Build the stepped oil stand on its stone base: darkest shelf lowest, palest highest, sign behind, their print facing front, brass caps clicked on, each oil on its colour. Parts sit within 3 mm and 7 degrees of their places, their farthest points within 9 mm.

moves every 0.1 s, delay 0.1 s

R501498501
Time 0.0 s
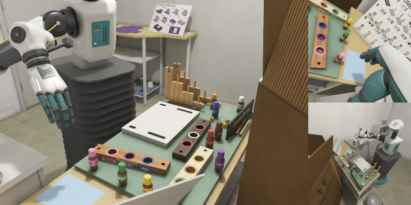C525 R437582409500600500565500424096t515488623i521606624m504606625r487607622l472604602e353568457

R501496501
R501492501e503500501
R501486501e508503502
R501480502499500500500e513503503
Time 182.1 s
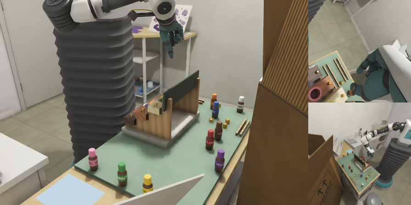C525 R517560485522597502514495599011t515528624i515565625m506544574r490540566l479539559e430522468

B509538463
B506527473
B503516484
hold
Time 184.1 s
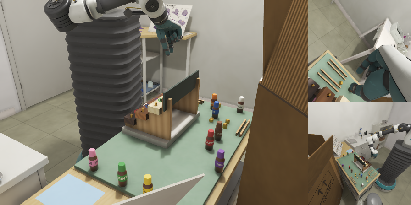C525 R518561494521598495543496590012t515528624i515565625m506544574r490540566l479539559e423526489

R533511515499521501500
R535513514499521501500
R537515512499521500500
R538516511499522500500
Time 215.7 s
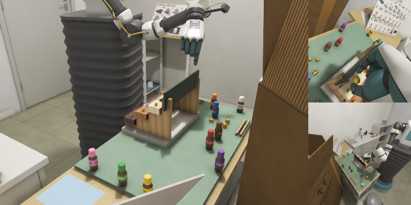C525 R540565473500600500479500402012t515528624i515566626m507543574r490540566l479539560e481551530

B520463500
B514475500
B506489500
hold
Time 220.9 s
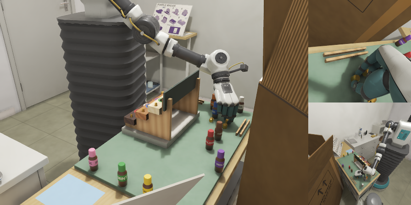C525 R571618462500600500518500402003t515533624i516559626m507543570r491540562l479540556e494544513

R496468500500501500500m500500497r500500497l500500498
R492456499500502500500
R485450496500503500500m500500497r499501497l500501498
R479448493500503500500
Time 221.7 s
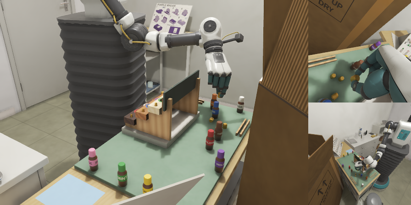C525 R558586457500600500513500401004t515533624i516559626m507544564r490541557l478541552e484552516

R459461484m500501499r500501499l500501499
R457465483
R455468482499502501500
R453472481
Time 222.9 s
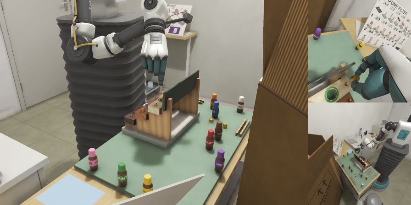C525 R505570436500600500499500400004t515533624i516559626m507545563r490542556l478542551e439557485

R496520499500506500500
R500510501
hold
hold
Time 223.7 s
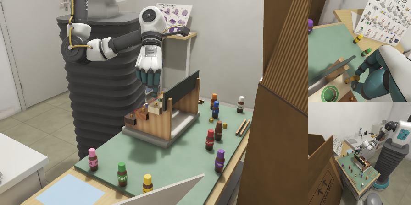C525 R502577435500600500492500400004t515533624i516559626m507545563r490542556l478542551e434557486

R502513500
R501511500
R501508501
R500507501
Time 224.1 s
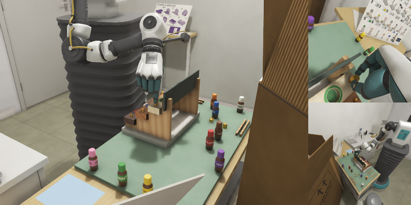C525 R503583434500600500492500400004t516533624i516559626m507545563r490543556l478542551e433558488

R500505501
R500504501
hold
R501500501
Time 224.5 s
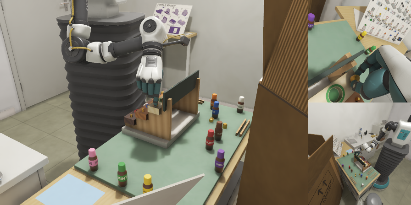C525 R503585434500600500492500400004t516533624i516559626m507545563r490543556l478542551e433558489

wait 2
Rt501505498i501494498
Rt501500500i500499500
Rt500498500i500502500
Rt500497500i500505500
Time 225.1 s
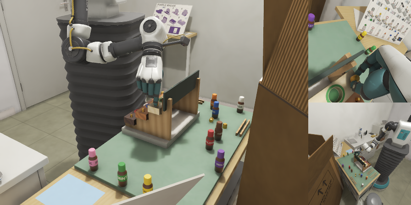C525 R503585434500600500492500400006t516531624i516559626m507545563r490543556l478542551e433559489

Rt499495500i499508500m500500502r500499502l500499501
Rt499495500i499506500m500498507r500499504l501498505
Rt499499500m500499505l500498503
Rm500499507r500499506l501498506
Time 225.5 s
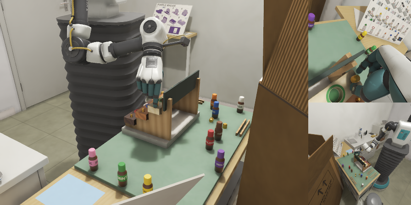C525 R503585434500600500492500400014t516526624i515566626m507544567r490542559l478541553e433559489

R500494501m499501504
R501487501r500499505l501499504
R501483497m500500502
R500486490m500500502l500500501
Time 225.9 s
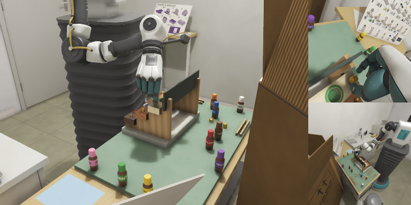C525 R503582434500600500492500400013t515528624i515566626m506544572r490541565l479539558e433558489

R499492487l500500501
R499497489m500500502
R500501494
R501504498
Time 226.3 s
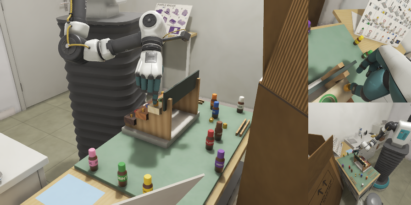C525 R502580430500600500492500400013t515528624i515566626m506544574r490540566l479539559e433556483

R501507501
R500508502
R499510502
R499513502
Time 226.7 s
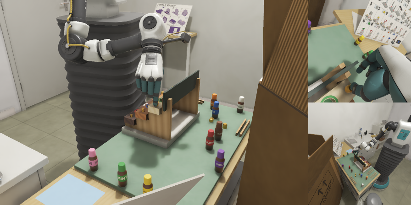C525 R503581429501600499492500400011t515529624i515566626m506544574r490540566l479539560e432556483

R499515502t500498501
R498516502
R498517501t500495502
R498518500
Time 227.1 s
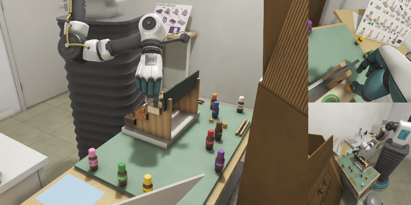C525 R503582430502600499492499400008t515532623i515566626m506544574r490540566l479539560e432556483

R498518499t500493503
R498518498t501492503
Rt501491503
hold
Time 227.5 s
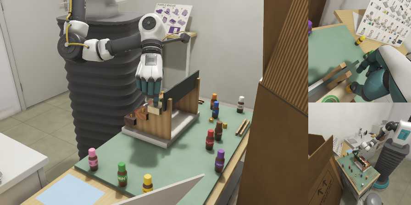C525 R503582429502600500492500400010t514530624i515566626m506544574r490540566l479539560e432555483

R497519500t502492503
hold
hold
R497513502
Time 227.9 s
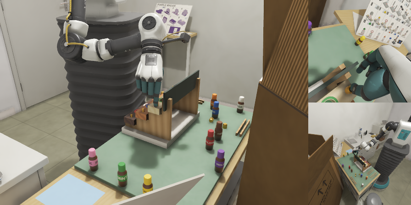C525 R503581429502600500492500400013t514528625i515566626m506544574r490540566l479539560e432555482

R498507503t502494501
R499501502
R500496504
R500496513
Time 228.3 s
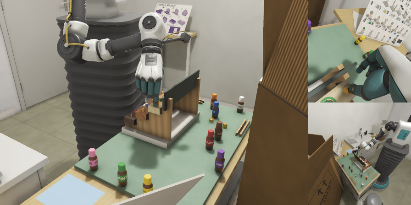C525 R503581429501600501492501400015t516525626i515566626m506544574r490540566l479539560e432555482

R501499521t499508500i500494500
R501506518t499512499
R501510509t499512499i500493500
R500511501t500510499i501493500
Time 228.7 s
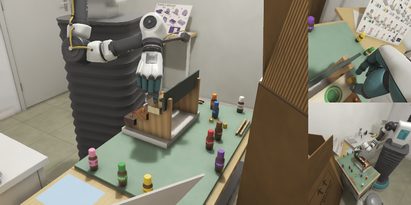C525 R503582435500600500492500400007t515531626i515562626m506544574r490540566l479539560e434558488

R500508499t500508499i501493500
Rt500506498i501495498
Rt501507497i501493497m500500497r500500498l500501498
R501496501r500500497l501500497
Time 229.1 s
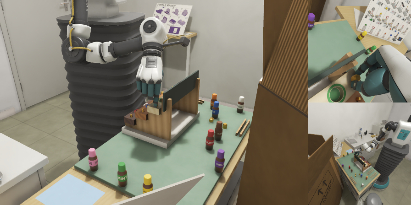C525 R503585434500600500492500400004t515533626i516560627m506544574r490540566l479539559e433559489

R501493501i501494498m500500497
R501493501m500500497r500500497l500500498
hold
Rm500500497l500501498
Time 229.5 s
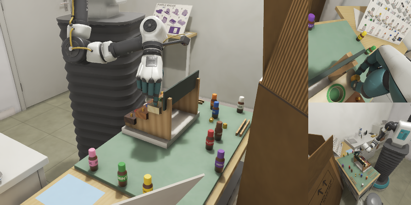C525 R503584434500600500492500400004t515533625i516560626m506544570r490540562l479539556e433559489

Rr499501498
hold
hold
R500500501
R500501501t500504499i500497499
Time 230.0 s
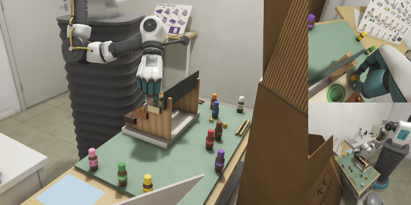C525 R503584434500600500492500400004t515533625i516560626m507544568r490541560l479540555e433559489

Rt500499500i500501500
Rt500498500i500502500
Rt500496500i500504500
Rt500494500i499506500m500500502r500500502l500500501
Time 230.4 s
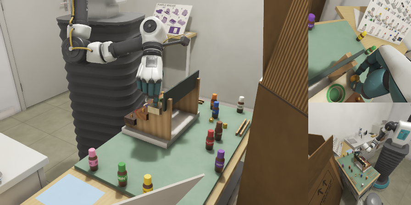C525 R503585434500600500492500400007t515531625i516561626m507544568r490541560l479540555e433559489

Rt500496500m500499503r500499503l500500502
Rt500498500i499503500m500499504r500498503l500500503
Rm500499503r500499503l500500502
Rt500501499i500500499m500500502l500500502
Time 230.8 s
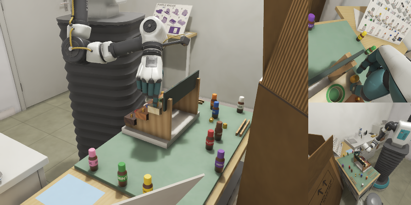C525 R503585434500600500492500400013t515527625i515566626m507543572r490540563l478540557e433559489

Rm500500502r500500502
R501492501
R501480501r500500502l501500501
R505466505500498500500
R510455512500495500500r500501501l501499501
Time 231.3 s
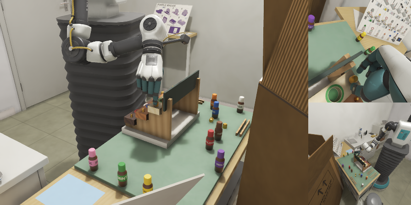C525 R503582434500600500492500400012t515528624i515566625m507543574r490540565l478540559e434558488

R522456521500493500500
R537465527500491500500
R550480529500491500500
R557492527500492501500
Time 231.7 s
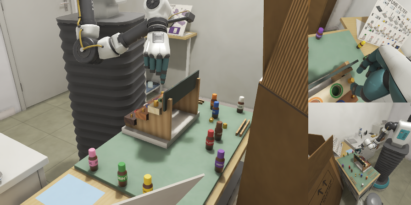C525 R510566441500600500500500400012t515528624i515566625m507543574r490540566l479539560e447559492

R558503522500494501500
R558510517500495500500
R556518514500496499500
R555524512500496499500
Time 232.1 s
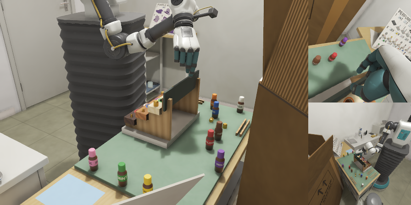C525 R533566449499600500509500400012t515528624i515566625m507543574r490540566l479539560e470558507

R551531510499497499500
R547538507499497499500
R540545506500498499500
R533551504500498499500
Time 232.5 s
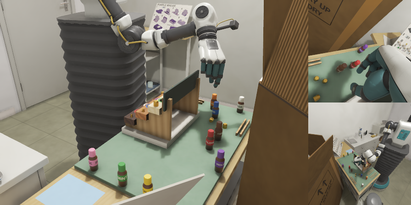C525 R554578453499600500514500401012t515528624i515566625m507543574r490540566l479539560e482553512

R525554503500498499500
R517556502
R510551501500499499500
R503541500
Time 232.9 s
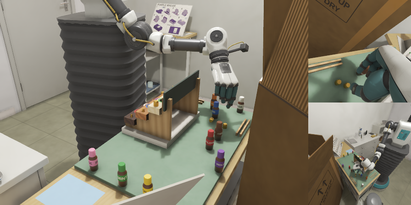C525 R565599454499600500517500402012t515528624i515566625m507543574r490540566l479539560e488549512

R500526500
R498513500500500499500
hold
hold
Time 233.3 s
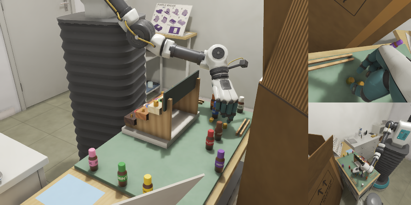C525 R567611454499600500518500402012t515528624i515566625m507543574r490540566l479539560e490547510

hold
R499504502
R499509502
R499512502
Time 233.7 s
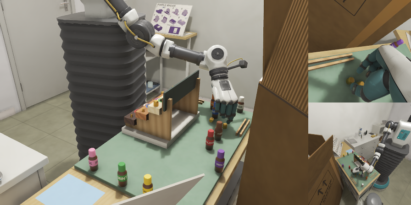C525 R566612454500600500518500402012t515528624i515566625m507543574r490540566l479539560e489547510

R500511501t500504500i500497500
R499508501
R500504501i500496500
R499501501t500503500i500496500
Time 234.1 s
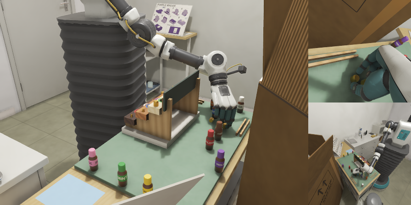C525 R566617454500600500518500402008t515530624i515564625m507543574r490540566l479539560e491546510

Rt500503500i500496500
Ri501496500
Rt500501500i500499500
Rt501505498i501495498m500500499r500500498l500500499
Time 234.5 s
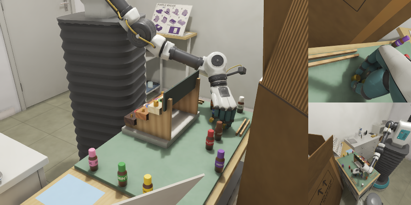C525 R566618454500600500518500402005t515533624i515561625m507543574r490540566l479539560e491546509

Rt501509497i501491497m500500497r500500497l500500497
Rt501510497i502490497l501500497
R500498501m500500497r500500497
R500496501t500508498i501492498m500500497r500500497l501501497
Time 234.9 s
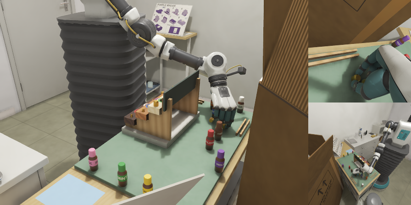C525 R566618454500600500518500402003t515533624i516560625m507543572r490540564l479539557e491546509

R500486501t500504499i500496499m500500497
R499473501t500503499i500497499m500500497r500500497
R496456501m500500497r500501498l500501498
R492446501m500501498
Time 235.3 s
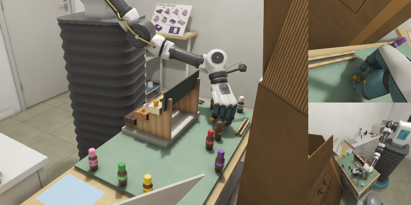C525 R566613454500600500518500402004t515533624i516560625m507543568r490540561l479540555e490547510

R486439500500501500500t501505499
R481440499t501506499i501495499r500501499
R475442498500502500500t501507498i501494498m500500499
R469445498500502501500t501508498i501492498m500500498r500501498l500500499
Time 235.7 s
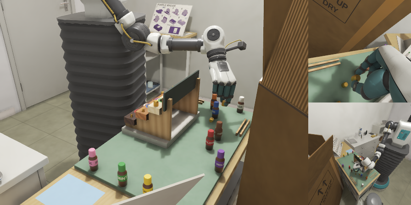C525 R562592454501600500517500401004t515533624i516560625m507544566r490541559l479541553e484551512

R462449498500503501500t501508498i501491497m500500497l500501498
R456455498500503501500t501509497i501490496r499501498
R449464497500504501500
R444471497500505501500t501511497i502490497r499501499
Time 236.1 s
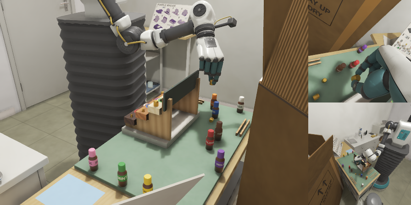C525 R548573453501600500514500401004t516534624i516560625m507544564r490542557l478542551e479555512

R440481497500506501500r500501499
R439491497500507500500
R438502497500508501500
R438510497500509501500
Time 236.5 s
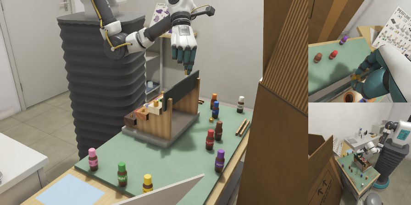C525 R526565452501600500507500400003t516534624i516560625m507544563r490543556l478542551e465560508

R441518497500509501500
R444524496499510500500t501508498i501491497m500501499
R447530496500511500500t501504499i500494498
R451535497500512501500t501503499i500495499m500500501r500499501l500499501
